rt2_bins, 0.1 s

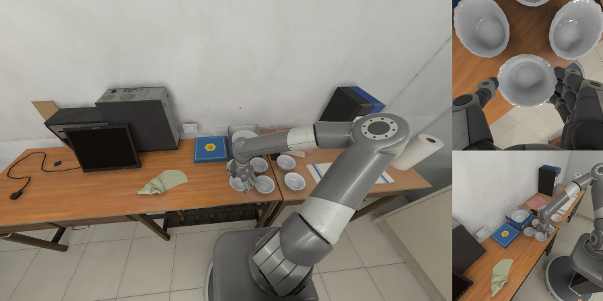R 447 32 864, 4 -4 -100, -71 -70 0, 110, tips 0 -70 176, 30 58 178, 0 63 178, -30 56 178. Base. Head -5 48. Camera 19 149 1601, 67 -6 -74, -9 -100 0

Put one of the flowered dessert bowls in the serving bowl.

0 129 128 146 128 128 128 95 128 126 128 128 129 128 128 129 128 128 129 128 128 128 128 128 128
